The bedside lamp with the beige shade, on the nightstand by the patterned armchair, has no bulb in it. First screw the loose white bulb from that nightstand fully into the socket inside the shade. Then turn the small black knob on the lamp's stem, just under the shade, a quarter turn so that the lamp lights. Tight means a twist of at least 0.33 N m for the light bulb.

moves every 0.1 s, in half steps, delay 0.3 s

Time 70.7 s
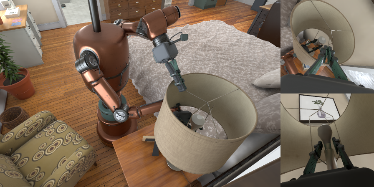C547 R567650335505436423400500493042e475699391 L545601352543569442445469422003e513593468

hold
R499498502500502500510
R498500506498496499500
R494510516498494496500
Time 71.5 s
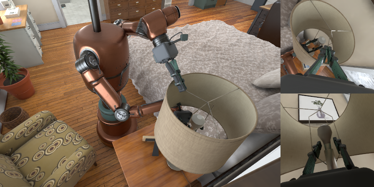C547 R567651336504436423400501494052e475700392 L545601351544569443446469422003e513593468

R488568574508480470500e497520543
R489562567512478468500e495518539
R491556556518476465500
R493540539520476465500
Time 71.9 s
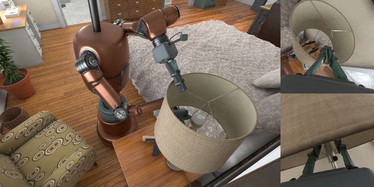C547 R565659345503437422402513486052e473703397 L545601351544569443446470422003e513593468

R497526521525478466483
R502512504528480466500
R502506494528482466500
R501506490528482466500
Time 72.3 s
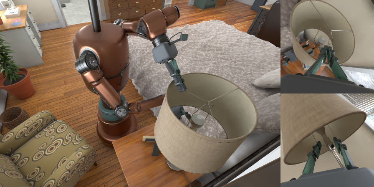C547 R564669355502444417409533475052e472707404 L545601351544569443446470422003e513593468

R495508490526480464500
R489512491523480467500
R488512489521482470500
R490508484514488481500e484508491
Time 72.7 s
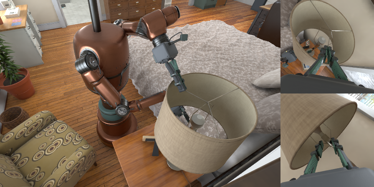C547 R564671355502457410421554472035e473707408 L545601351544569443446469422003e513593468

R496498478508492488500
R498492469
R499488467
R500490476
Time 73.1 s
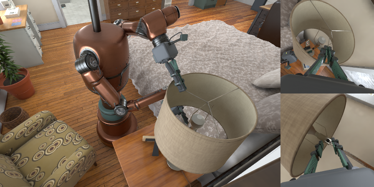C547 R562673353506468405435571472035e470709409 L545601351544569443446470422003e513593468

R501494490
hold
hold
hold
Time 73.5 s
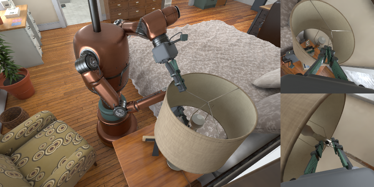C547 R562672348506469405437572472035e470709405 L545601351544569443446470422003e513593468

hold
hold
R497498503
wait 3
R500498497
R502498494502502501478
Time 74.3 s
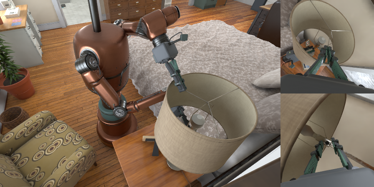C547 R562672348506469405437572472035e470709405 L545601351544569443446469422003e513593468

hold
hold
hold
hold
hold
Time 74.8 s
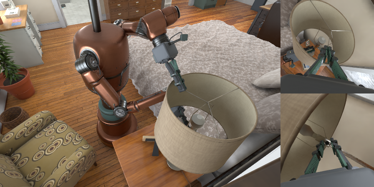C547 R563672347506470405436572473023e471708405 L545601351544569443446469422003e513593468

R497500500499500502500
R497500500496500507496
R497500500494500516500
R497500500489500528500
R497500500485500535500
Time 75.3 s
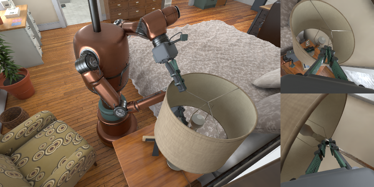C547 R563672347506470405436572473016e471708405 L545601351544569443446469422003e513593468

R497500500482500542500
R497500500482500545500e458510469
R497500500482500545500
R497500500482500545500
